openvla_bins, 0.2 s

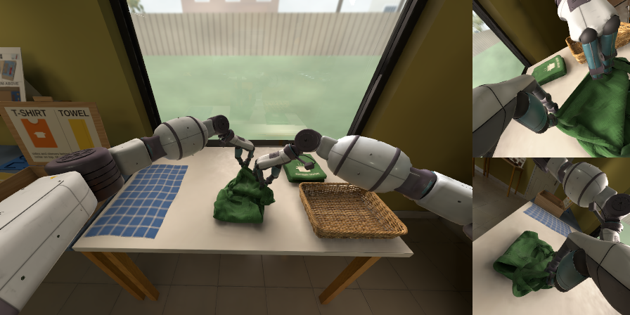R 115 108 679, -11 80 59, -98 -20 9, 0, tips 17 45 153, 31 59 154, 6 65 155. L 45 32 814, 5 81 58, -97 19 -18, 0, tips 22 -46 153, 38 -60 154, 6 -60 154. Base. Head 0 35. Camera 582, 0 -82 -57

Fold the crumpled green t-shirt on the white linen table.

128 115 123 128 128 128 0 128 128 128 128 128 128 128 128 128 116 119 119 128 130 128 0 128 128 128 128 128 128 128 128 128 128 128 128 128 128
